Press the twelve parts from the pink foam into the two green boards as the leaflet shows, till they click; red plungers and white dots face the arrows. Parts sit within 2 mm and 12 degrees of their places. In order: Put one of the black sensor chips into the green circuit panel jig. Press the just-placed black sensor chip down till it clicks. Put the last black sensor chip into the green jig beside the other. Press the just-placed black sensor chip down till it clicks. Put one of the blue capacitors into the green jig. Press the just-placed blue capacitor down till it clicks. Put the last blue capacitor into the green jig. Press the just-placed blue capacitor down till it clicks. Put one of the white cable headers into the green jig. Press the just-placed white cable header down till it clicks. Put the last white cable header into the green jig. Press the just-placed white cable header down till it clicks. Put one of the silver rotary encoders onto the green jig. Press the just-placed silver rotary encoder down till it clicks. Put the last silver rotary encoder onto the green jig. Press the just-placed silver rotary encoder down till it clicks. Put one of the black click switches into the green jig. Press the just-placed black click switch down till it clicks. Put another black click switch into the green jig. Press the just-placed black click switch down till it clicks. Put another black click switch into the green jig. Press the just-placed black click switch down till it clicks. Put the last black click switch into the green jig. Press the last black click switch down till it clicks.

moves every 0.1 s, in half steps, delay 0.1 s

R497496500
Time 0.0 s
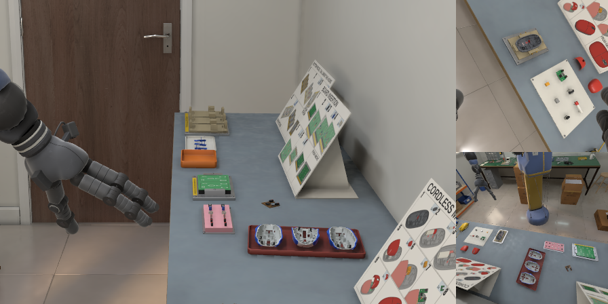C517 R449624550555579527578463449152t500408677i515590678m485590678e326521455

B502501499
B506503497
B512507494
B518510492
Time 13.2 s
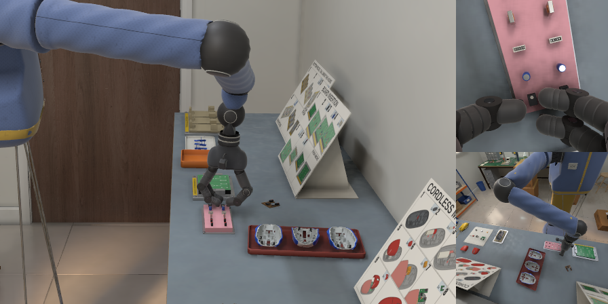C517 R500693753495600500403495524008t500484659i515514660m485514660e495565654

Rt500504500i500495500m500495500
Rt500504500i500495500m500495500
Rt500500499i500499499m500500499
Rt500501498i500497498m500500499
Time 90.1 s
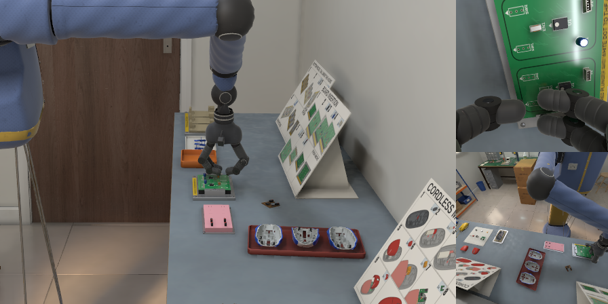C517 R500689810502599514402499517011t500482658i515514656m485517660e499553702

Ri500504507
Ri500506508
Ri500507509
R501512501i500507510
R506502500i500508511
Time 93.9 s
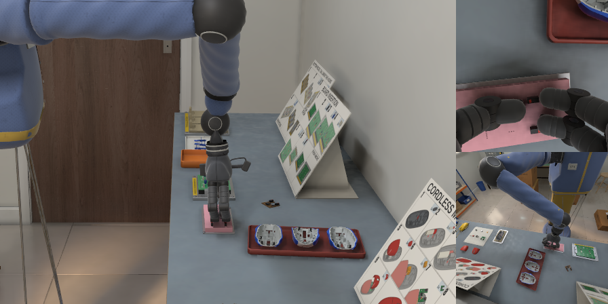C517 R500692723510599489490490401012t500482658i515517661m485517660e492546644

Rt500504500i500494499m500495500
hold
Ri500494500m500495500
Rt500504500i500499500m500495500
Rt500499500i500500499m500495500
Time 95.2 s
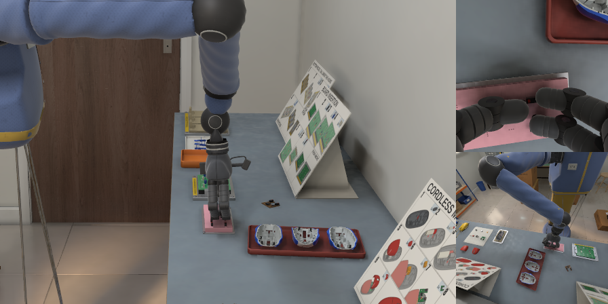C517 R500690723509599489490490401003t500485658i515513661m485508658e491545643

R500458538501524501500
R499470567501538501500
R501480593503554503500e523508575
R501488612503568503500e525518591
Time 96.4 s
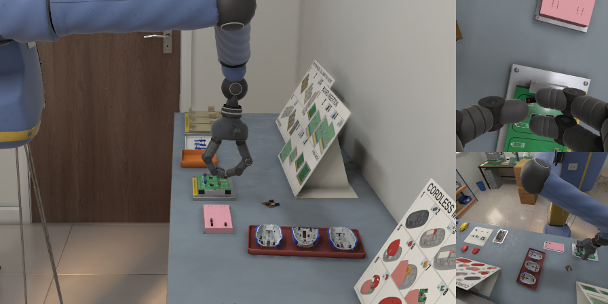C517 R501682786491599489401489486003t500485659i515513661m485508658e499547699

R502524537499524499500
R498522517501512499500
R497516506
R499508501
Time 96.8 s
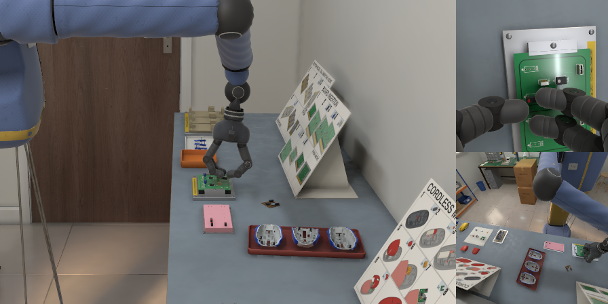C517 R501687796488599490401489509003t500485659i515513661m485508658e498554708

hold
hold
hold
hold
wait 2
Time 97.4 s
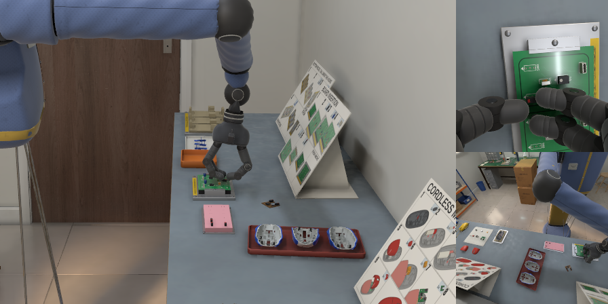C517 R501688796488599491401489509003t500485659i515513661m485508658e498555708

hold
R496500502
hold
R496502502
R497504503
R499506501
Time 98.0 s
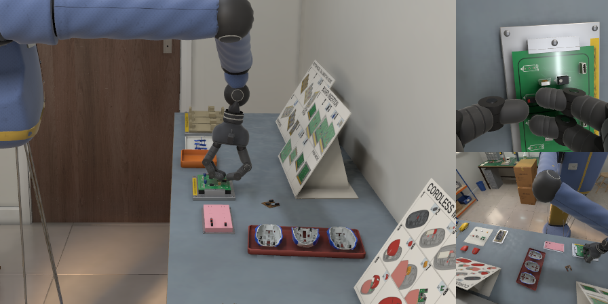C517 R501689796489599491401489509003t500485659i515513661m485508658e498555708

R499504501
hold
hold
hold
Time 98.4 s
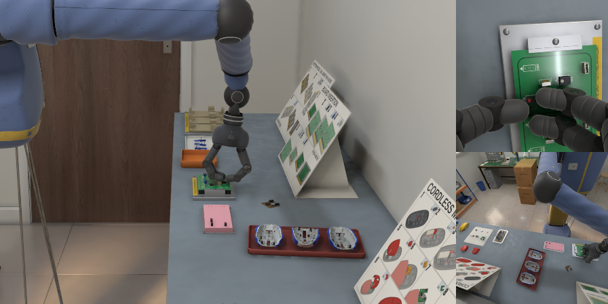C517 R501690797488599491401489509003t500485658i515513661m485508658e498556708

hold
hold
R497498500499496499500t500501499i500497499
R497498500499494499500t500499500i500499500
R499496501500500500500t500498500i500502500m500502500
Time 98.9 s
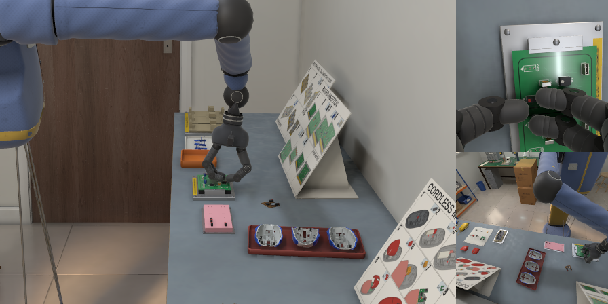C517 R501690797489599490401490507003t500485658i515513661m485508658e498556708

R499496501500504500500t500497500i500503500m500503500
R500494500501504499500t500497500i500504500m500504500
R503492503506502497500m500506501
R509490505515500489500i500501499
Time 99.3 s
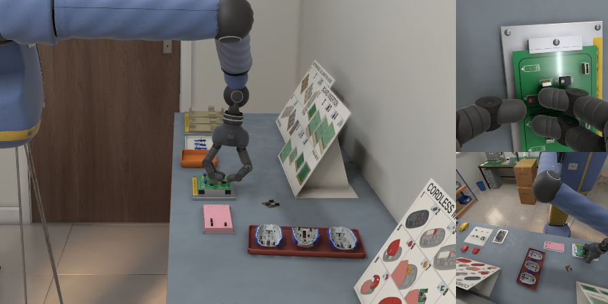C517 R501689796490599492401490509009t500482658i515516661m485511658e498556708

R513492507522500482500m500504501
R513494504521500484500
R507500504514500491500
R500510506507500495500m500501501
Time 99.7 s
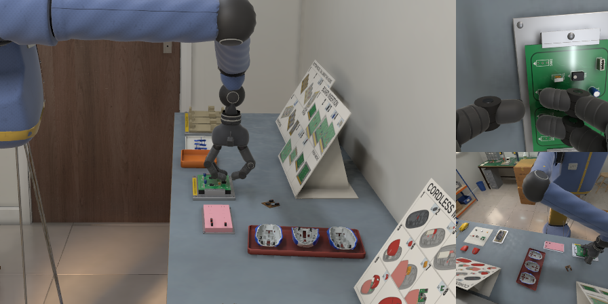C517 R504688798500600505400499508012t500482658i515516660m485516659e499555697

R496516504
R494518503
R496520502i500502503
R499516501i500504505
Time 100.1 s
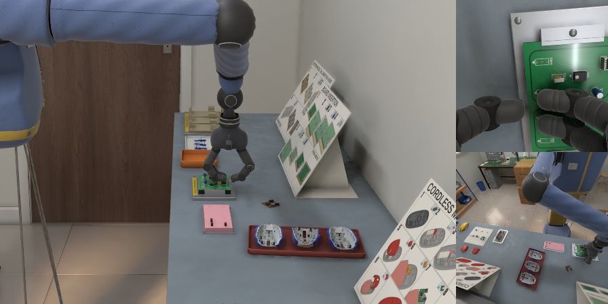C517 R504691798501600506400500508011t500481658i515513655m485516660e499557696

Ri500505508
Ri500506509
Ri500507509
R501510501i500508510
R504500501i500509511e503498494
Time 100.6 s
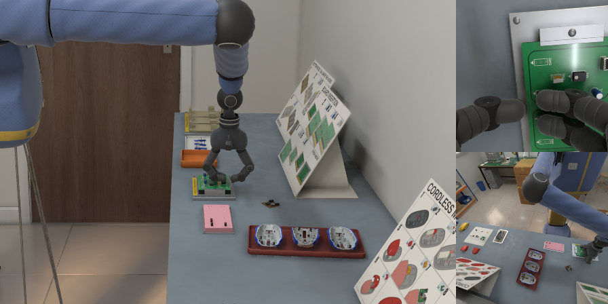C517 R504691798500600506400500508011t500481658i515513655m485516660e499558696

R506488500i500509512e501490493
R504478498501502499500i500509510e502488486
R500468494501504499500
R492466473500516497500
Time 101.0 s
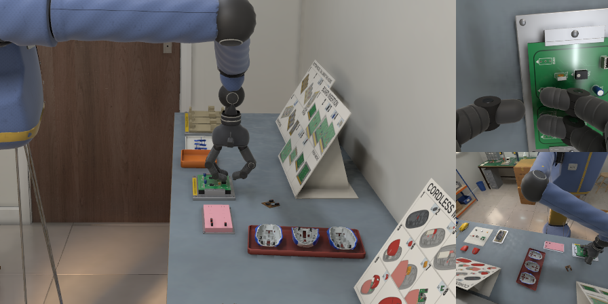C517 R505688798501600506400500509014t500481658i515519664m485516660e499555695

R486466450500532494500i500497496
R485474421500552492500i500494494e499492424
R483484397501566490500i500494494e495496414
R479494378501576487500
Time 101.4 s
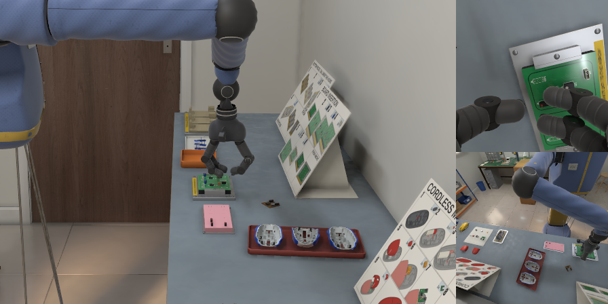C517 R503681787506600506405504532014t500481658i515520664m485516660e499552683

R476500367504584487500
R480496365508588485500e484510387
R477500365509586484500
R477500371511582483500
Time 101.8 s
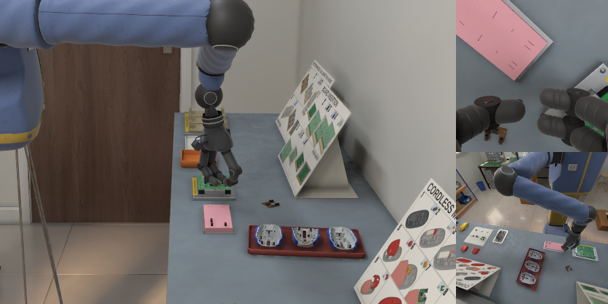C517 R499681758519598502443509582013t500481658i515517660m485516660e496553659

R478506376512578484500e474496413
R481512393514568485500e477474436
R485520416512554487500e481492447
R489526444508536491500
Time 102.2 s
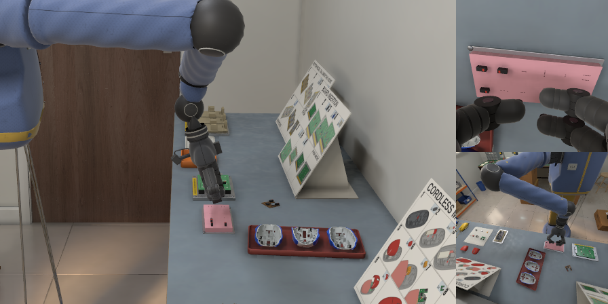C517 R495682731531595498498503600013t500481658i515517660m485516660e491551640

R493528469504520496500
R497524489
R496516499
R497506503
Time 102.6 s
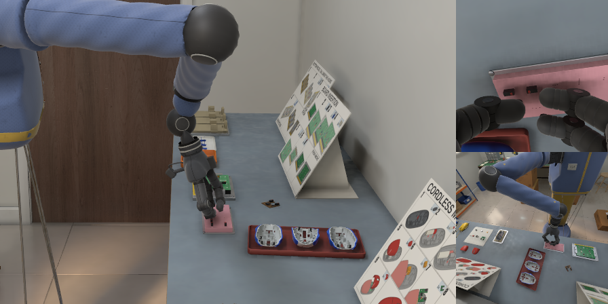C517 R494688722535594496517498599013t500481658i515517660m485516660e488556634

R499500501
hold
hold
hold
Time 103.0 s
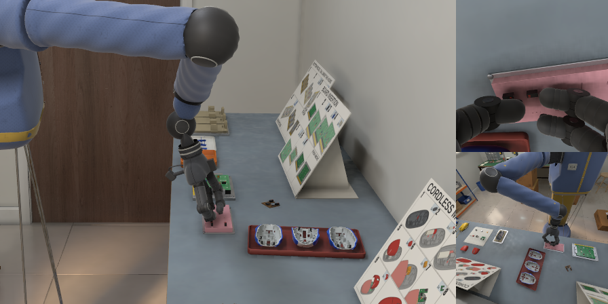C517 R494690722535594496517498599013t500481658i515517660m485516660e488557634

R496502502499500499500
R496508502
R496508502
hold
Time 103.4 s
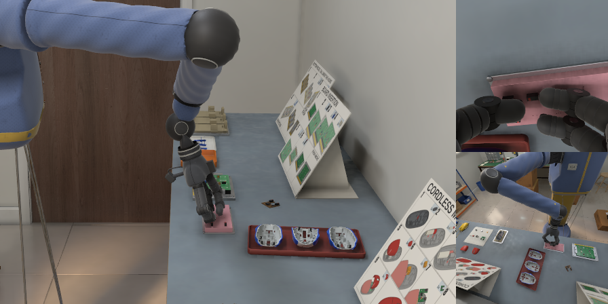C517 R494691722535594495516499599013t500481658i515517660m485516660e489557635

hold
R499500501
hold
R499498501
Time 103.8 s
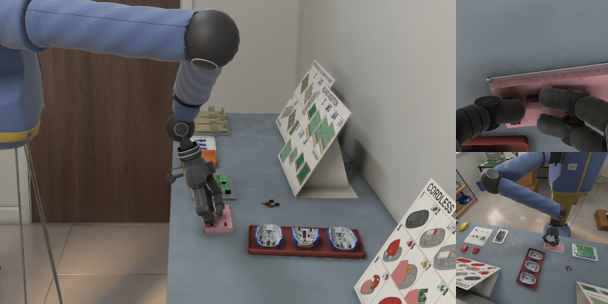C517 R494691722535594495516499599012t500482658i515516660m485516660e489558635

Rt500500501
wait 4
Rt500505500i500495500m500495500
hold
Ri500495500m500495500
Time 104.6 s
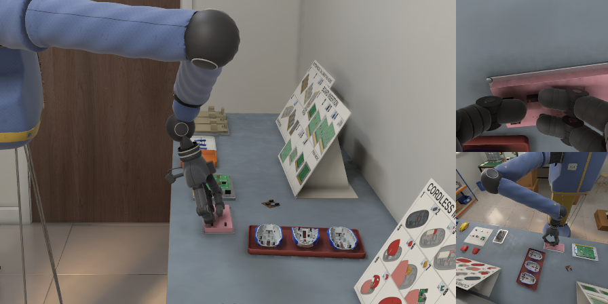C517 R494691722535594495516499599008t500484659i515514660m485514660e489558635

Rt500499500i500499500m500495500
Rm500495500
Rt500501498i500498499m500499499
Rt500504498i500497498m500500498
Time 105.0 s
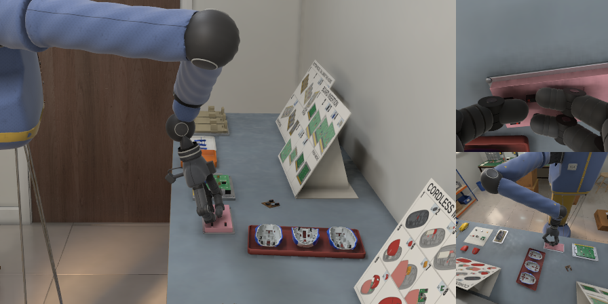C517 R494691722535594495516499599004t500485659i515513660m485509660e489558635

hold
R497496500i500496498m500499499
R497490500
R497480503
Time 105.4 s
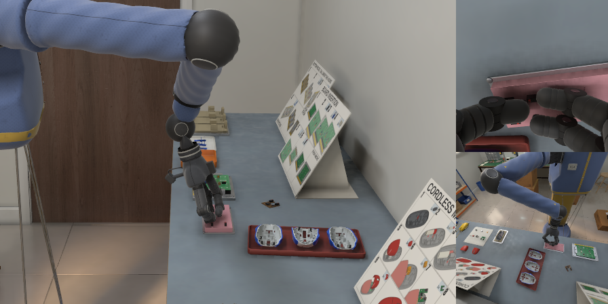C517 R494691722535594495516499599003t500486659i515514660m485509658e489558635

R499466504499498499500t500502499i500496499m500501501
R499460518499490501500t500501499
R501462544497476506500e505470513
R503470573495460509500
